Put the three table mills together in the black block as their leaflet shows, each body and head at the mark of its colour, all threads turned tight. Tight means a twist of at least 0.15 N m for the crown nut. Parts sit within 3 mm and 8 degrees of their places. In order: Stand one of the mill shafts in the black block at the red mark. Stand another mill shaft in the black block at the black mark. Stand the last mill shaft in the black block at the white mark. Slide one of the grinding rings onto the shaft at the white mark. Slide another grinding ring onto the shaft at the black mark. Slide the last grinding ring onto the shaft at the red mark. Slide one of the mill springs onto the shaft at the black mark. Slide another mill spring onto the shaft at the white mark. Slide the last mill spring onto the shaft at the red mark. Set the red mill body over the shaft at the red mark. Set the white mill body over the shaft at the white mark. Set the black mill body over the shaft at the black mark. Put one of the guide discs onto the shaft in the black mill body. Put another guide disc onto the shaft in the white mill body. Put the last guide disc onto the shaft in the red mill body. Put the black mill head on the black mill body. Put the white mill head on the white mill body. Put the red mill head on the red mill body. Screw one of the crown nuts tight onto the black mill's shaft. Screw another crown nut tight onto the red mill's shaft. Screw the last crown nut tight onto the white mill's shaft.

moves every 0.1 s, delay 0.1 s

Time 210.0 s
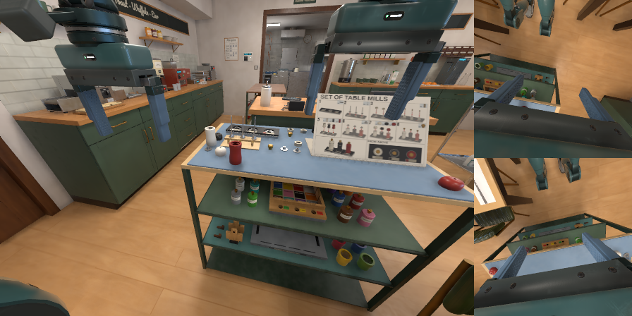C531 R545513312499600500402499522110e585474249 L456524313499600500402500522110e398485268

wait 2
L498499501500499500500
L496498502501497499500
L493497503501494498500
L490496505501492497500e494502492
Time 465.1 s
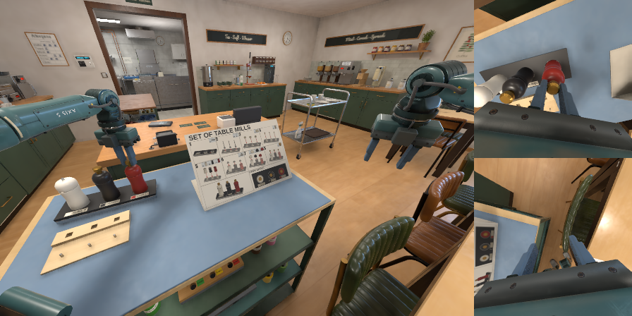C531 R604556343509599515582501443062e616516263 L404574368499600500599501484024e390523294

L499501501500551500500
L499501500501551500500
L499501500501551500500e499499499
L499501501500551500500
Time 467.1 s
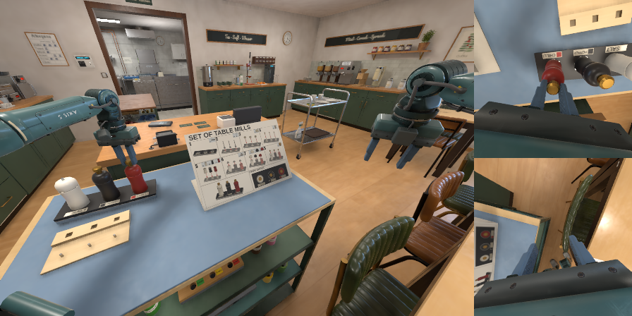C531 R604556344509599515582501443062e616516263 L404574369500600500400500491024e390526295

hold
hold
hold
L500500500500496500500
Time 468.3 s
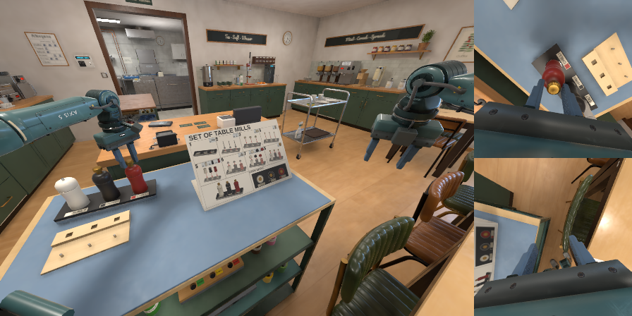C531 R604556343509599515582501443062e616516263 L404574368500600500467500406034e390525295

L500499500500444500500
L500500500499444500500
L500500500499444500500
L500500500500444500500
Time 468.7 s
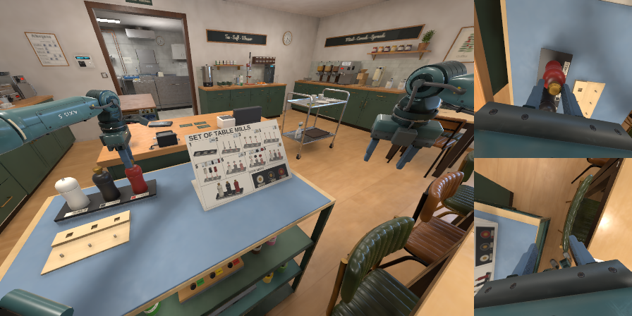C531 R604556343509599515582501443062e616516263 L404574369500600500547500412034e390525295

L500500500500444500500e500496498
L500500500500443499500
L500500500499443499500
L500501499499443500500
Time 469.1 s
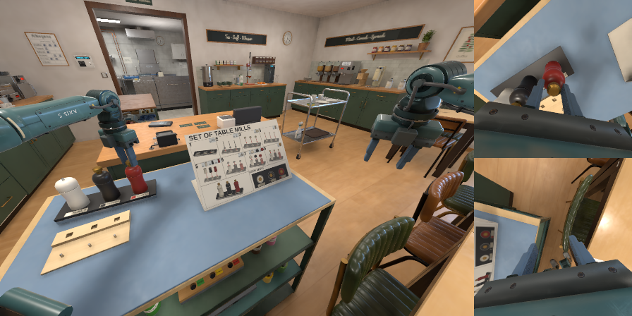C531 R605556343509599515582501443062e616516263 L404574369500600500597500475034e391523295

L500500500499444500500
L500500500500444500500
L500500500500444500500e501495500
L500500500499444500500
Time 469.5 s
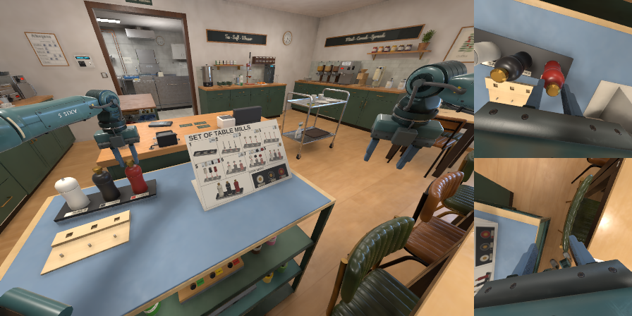C531 R604556343509599515582501443062e616516263 L404574368500600500584500555034e390524295

L501499500499444499500
L500501500499447499500
L500501500500466500500
L500500500
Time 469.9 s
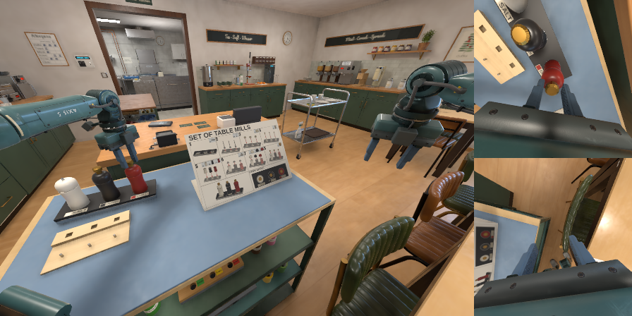C531 R604556343509599515582501443062e616516263 L404574368501600500518500598034e391522294

L500499500500498500500
L500500500500500500466
hold
hold
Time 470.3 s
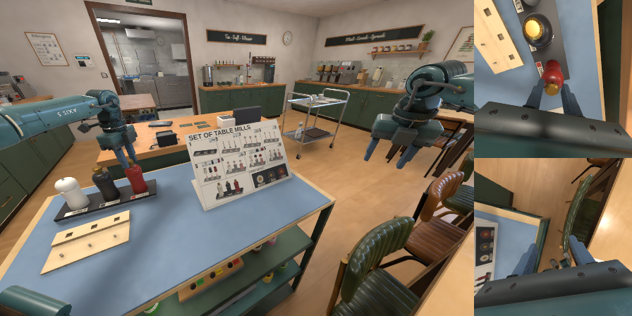C531 R604556344509599515582501443062e616516263 L404574368500600500507500600032e391522294

hold
L500500500500504500500
L500500500500523500500
L500500500500544500500
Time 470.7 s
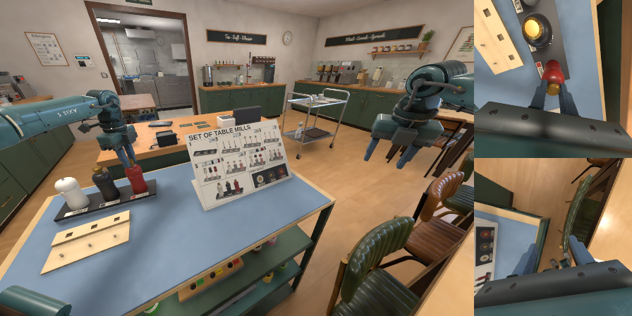C531 R604556343509599515582501443062e616516263 L404574368500600500509500600024e391522294

L499500500500554500500
L499500500501556500500e500499500
L499500500501556501500
L500500500501557501500
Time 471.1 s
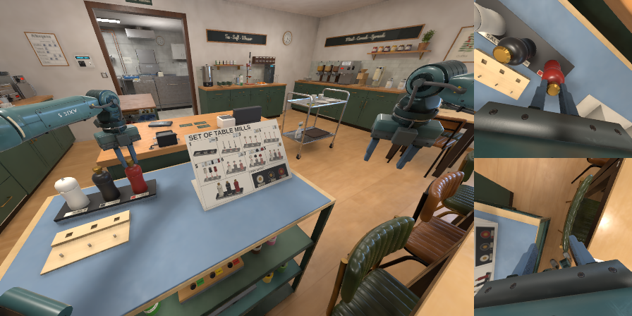C531 R604556343509599515582501443062e616516263 L404574368501600500572500569024e391523295

L500500500501557501500
L499500500501556501500
L499500500501556501500
L500500500501556501500e500499500
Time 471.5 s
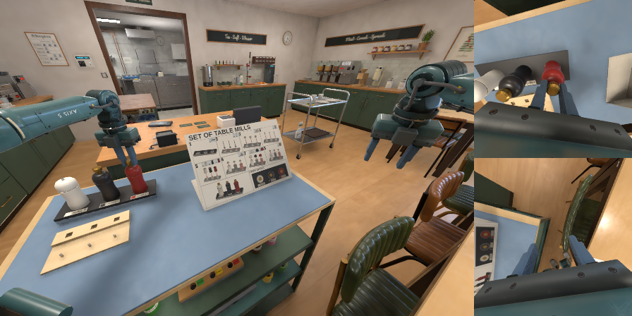C531 R604556343509599515582501443062e616516263 L404574368500600500600500494024e390524295

L500500500501556501500
L499500500501557501500
L499500501501557501500
L499500501501556501500
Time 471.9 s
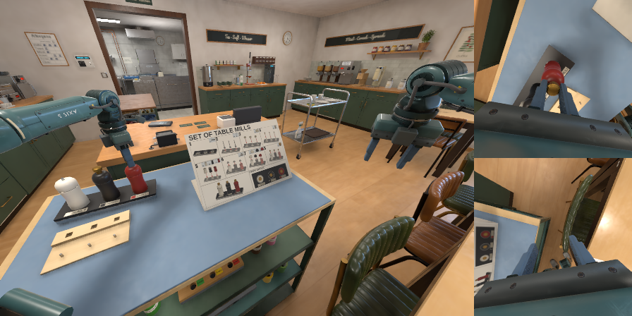C531 R604556343509599515582501443062e616516263 L404574368500600500563500422024e390524294

L500500501501556501500e500499500
L500500501501556500500
L500500501501557500500
L500500501502557500500
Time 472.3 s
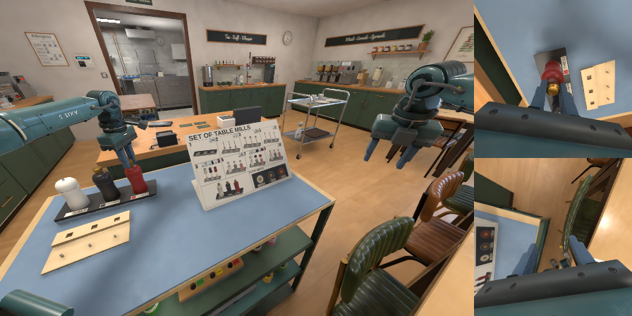C531 R604556344509599515582501443062e616516263 L404575368500600499486499401024e390525295

L500500501502556500500
L500500501502556500500e499500499
L500500500501557500500
L500500500501553500500
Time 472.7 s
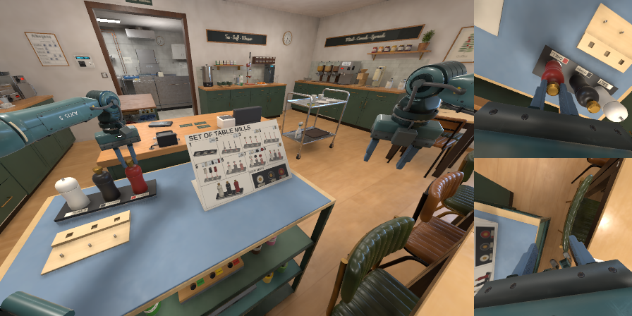C531 R605556343509599515582501443062e616516263 L404575368500600500417500444024e390526295

L500500500501533500500
L500500500501512500500
hold
L500500501
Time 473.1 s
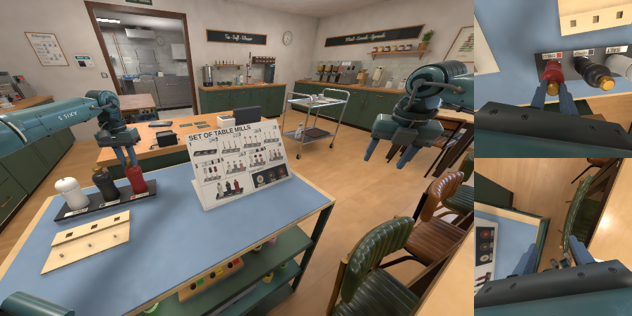C531 R604556343509599515582501443062e616516263 L404575368500600500400500491024e390526295

L500500501500500500511
hold
hold
hold
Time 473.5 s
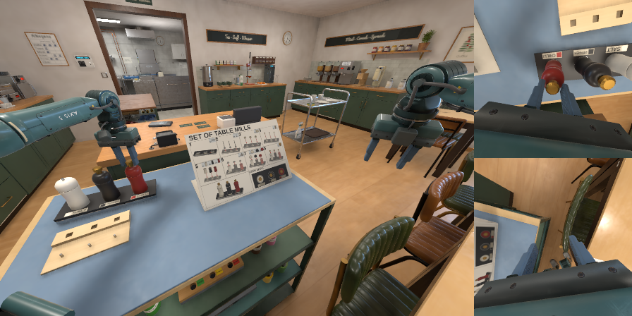C531 R604556343509599515582501443062e616516263 L404574368500600500400500491035e390526295

L500500500500496500500
L500500500500477500500
L500500500500457500500
L500500500499446500500e501496499
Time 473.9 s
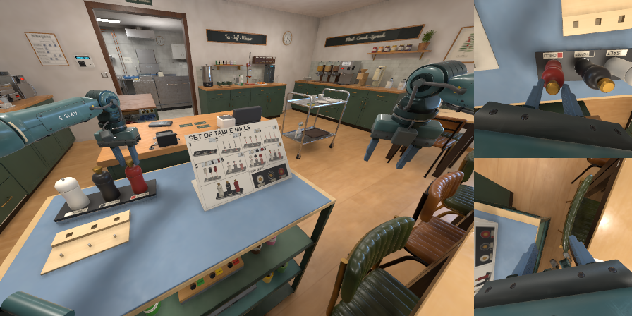C531 R604556343509599515582501443062e616516263 L404574368500600500403500478035e390526295

L500500500499444500500
L500500500499444500500
L500500500500444500500
L500500500500444499500
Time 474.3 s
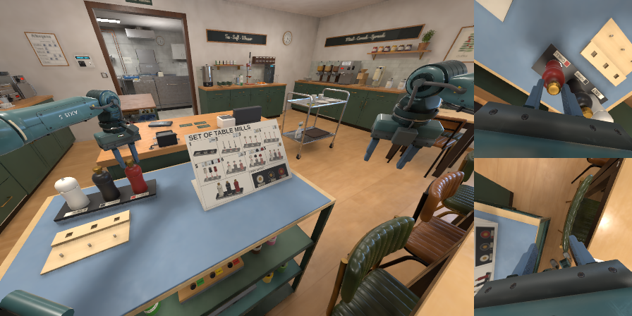C531 R604556343509599515582501443062e616516263 L404574368500600500448500414035e390525295

L500500500500444499500e500497500
L500500500499443500500
L500499500499443500500
L500500500500444500500
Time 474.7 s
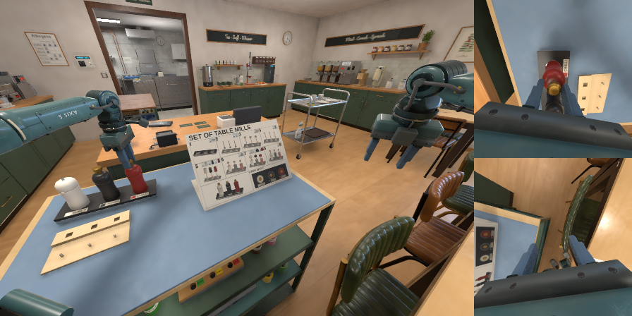C531 R604556344509599515582501443062e616516263 L404574368500600500528500404035e390524295

L500500499500444500500
L500500500499444499500e501496499
L500500500499444499500
L500500500500444500500
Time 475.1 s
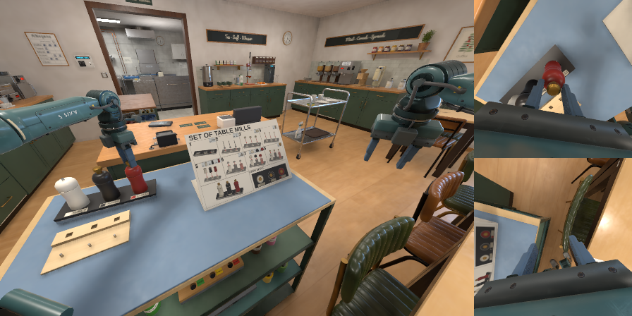C531 R604556344509599515582501443062e616516263 L404574368500600500590500456035e390524295

L500500500500444500500
L500500500499444500500
L500500500499444500500
L500500500499444500500e501496500
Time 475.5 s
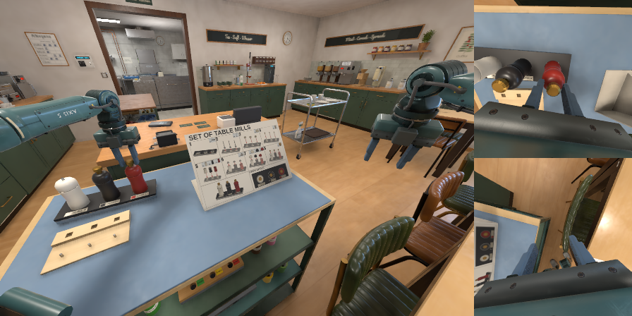C531 R604556343509599515582501443062e616516263 L404574368500600500593500536035e391523295

L500500500500444500500
L500500500500444500500
L500500500499447499500
L500500500500466499500
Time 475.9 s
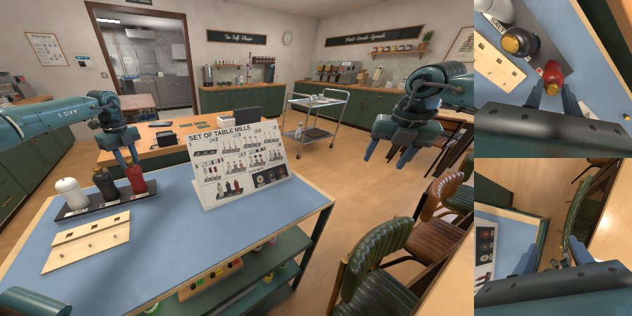C531 R604556344509599515582501443062e616516263 L404575368500600500537500593035e391523294

hold
hold
L500500500499500500465
hold
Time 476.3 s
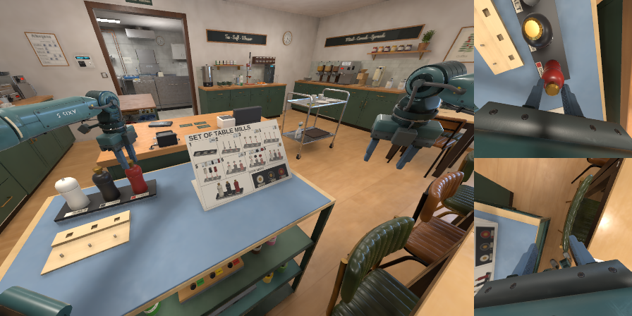C531 R604556343509599515582501443062e616516263 L404575368500600500508499600035e390523294

hold
hold
hold
hold
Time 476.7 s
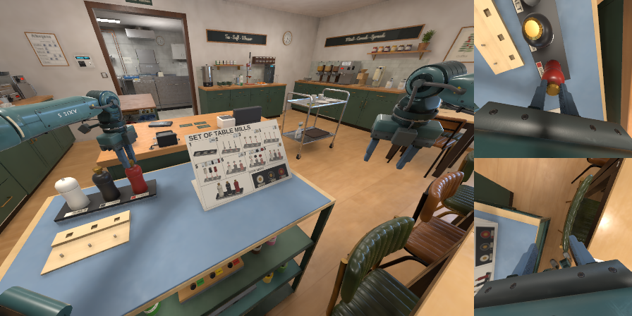C531 R604556343509599515582501443062e616516263 L404575368500600500508500600024e391523295

L500500500500504500500
L500500500501523500500
L500500500501544501500e500499500
L500500500501554501500
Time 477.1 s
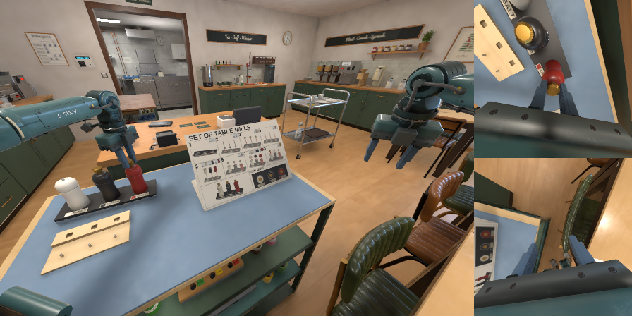C531 R604556343509599515582501443062e616516263 L404575368501600500530500595024e390523294

L500500501501556501500
L499500501501557500500
L499500501501557500500
L500500500501556500500e500499500
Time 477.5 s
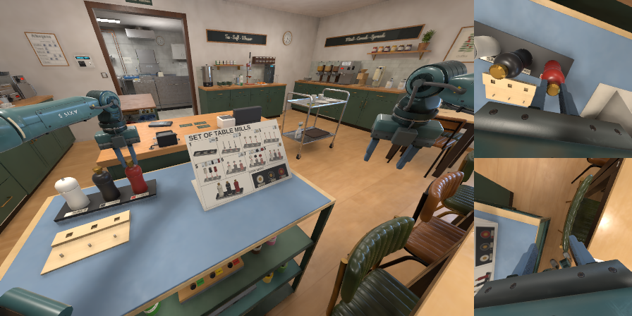C531 R604556343509599515582501443062e616516263 L404575368500600499590500543024e391524295

L500500500501556501500
L500500500501556501500
L499500500501556500500
L499500500501556500500
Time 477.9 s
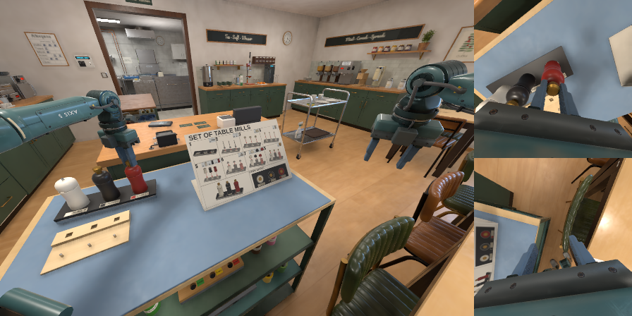C531 R604556343509599515582501443062e616516263 L404575368500600499593500463024e390524295

L499500501501557501500
L500500501501557501500e500500499
L500500501501556501500
L500500501502556500500
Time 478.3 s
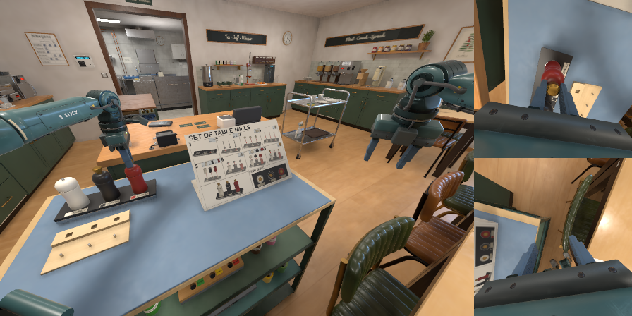C531 R604556344509599515582501443062e616516263 L404575368500600499535499406024e390525295

L500500501502557500500
L500500501502557500500e499499499
L500500501501556501500
L500500501501556500500
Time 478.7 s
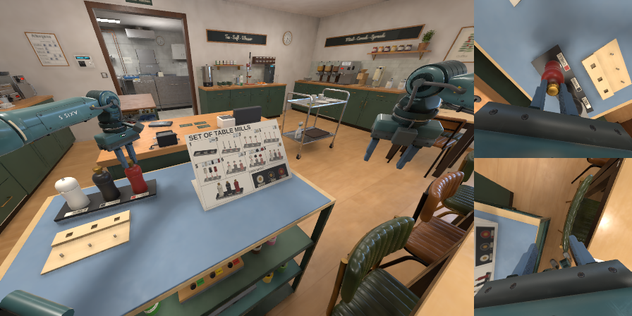C531 R604556344509599515582501443062e616516263 L404575368500600500455500411024e390525295

L500500501501556500500
L500500500501557500500
L500500500501553500500
L500500500501533500500
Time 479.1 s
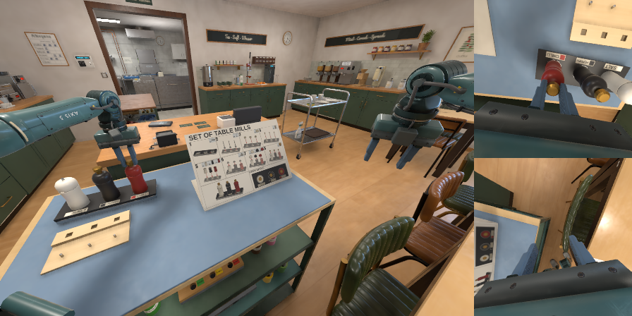C531 R604556343509599515582501443062e616516263 L404575368500600500404500472024e390526295

L500500500501513500500
hold
hold
L500500501500499500510
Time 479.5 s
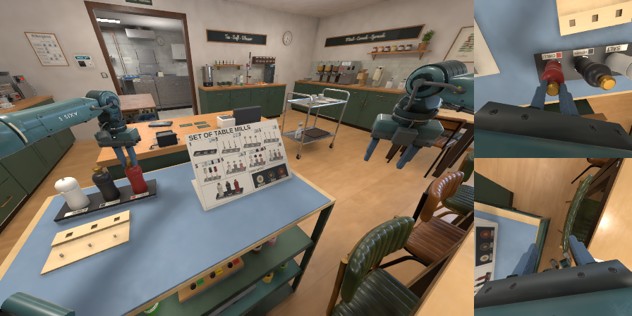C531 R604556344509599515582501443062e616516263 L404575368500600500400500492024e390527295

hold
hold
hold
L500500500500497500500e500496498
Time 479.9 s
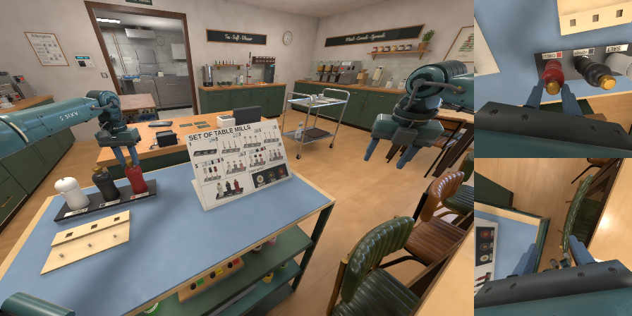C531 R604556343509599515582501443062e616516263 L404575368500600500400500492034e390527295

L500500500500477500500
L500500500500456500500
L499500500499446500500
L499500500499444499500
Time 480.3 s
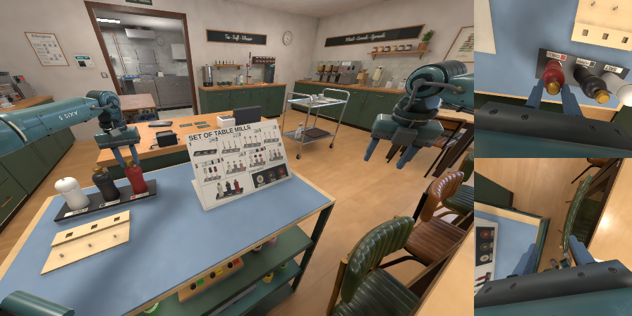C531 R604556344509599515582501443062e616516263 L404575368500600500413500451034e390526295

L500500500500444499500
L500500500500444500500e500496499
L500500500499443500500
L501500500499443500500
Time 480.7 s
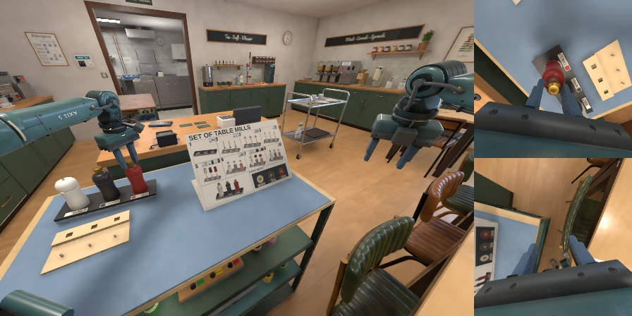C531 R604556343509599515582501443062e616516263 L404575368500600500476500403034e390525295

L501501500499444500500
L500500500500444500500
L500500500500444500500
L500500500500444499500e500496499
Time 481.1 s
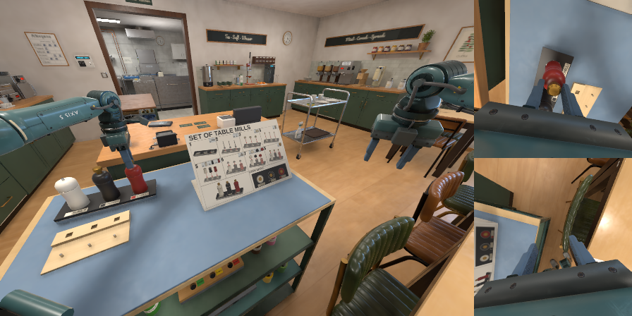C531 R604556343509599515582501443062e616516263 L404575368500600500556500417034e390525295

L500500500499444499500
L500499500499443500500
L500500500499443500500
L500500500500444500500
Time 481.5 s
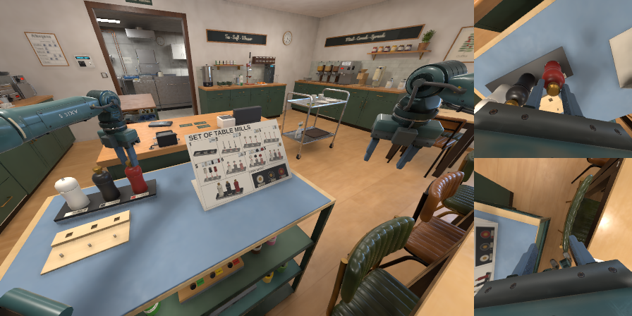C531 R604556343509599515582501443062e616516263 L404575368500600499599500485034e391524295

L500500500500444500500
L500500500500444500500e500496499
L500500500499444500500
L500500500499444499500
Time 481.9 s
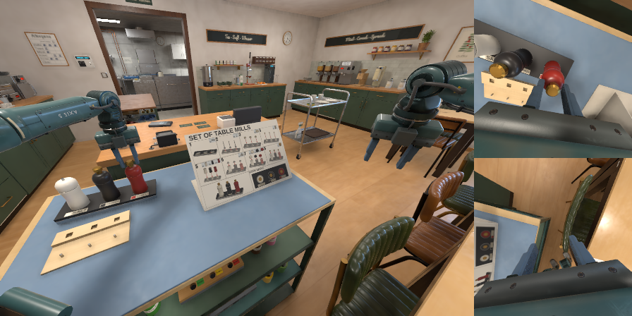C531 R604556344509599515582501443062e616516263 L404575368500600500578500562034e391524294

L499500500499443500500
L499500500500447500500
L500500500500467500500
L500500499500487500500
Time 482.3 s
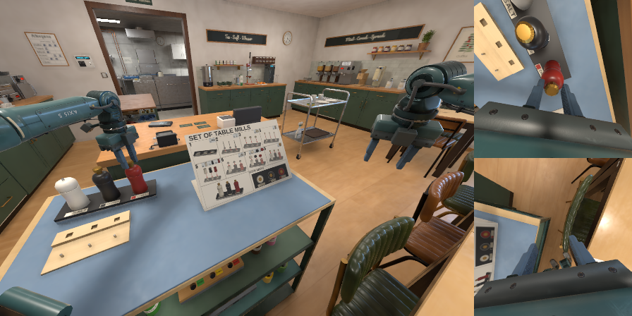C531 R604556343509599515582501443062e616516263 L404575368500600500513500599034e391523295

hold
L500500500500500500466
hold
hold
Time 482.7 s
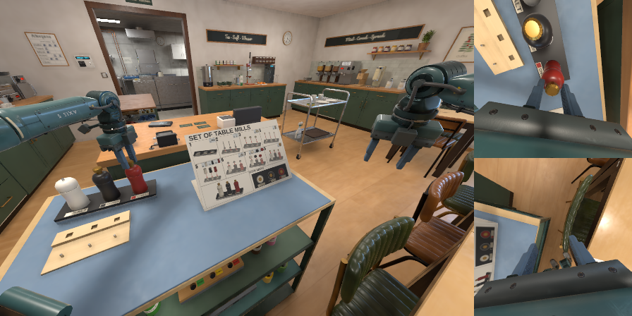C531 R604556343509599515582501443062e616516263 L404575368500600500508500600029e390523294

hold
L500500500500504500500
L500500500500523500500e501497500
L500500500500544500500
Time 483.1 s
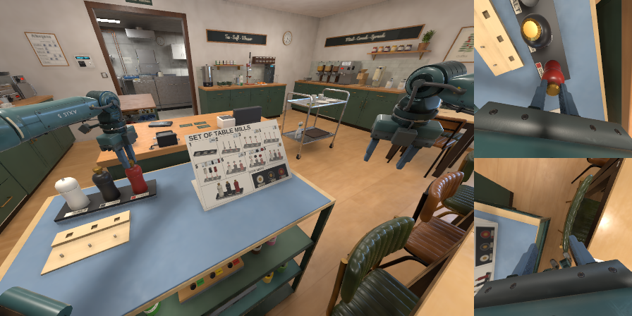C531 R604556343509599515582501443062e616516263 L404575368500600500514500599024e390523294

L500500500500555500500
L500500500501556501500
L500500500501556501500
L500500500501556500500
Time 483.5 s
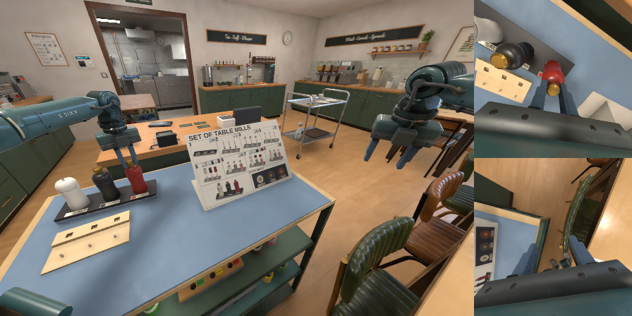C531 R604556343509599515582501443062e616516263 L404575368500600500579500561024e391523295

L499500500501556500500e500499500
L499500500501557501500
L500500500501557501500
L500500500501556501500
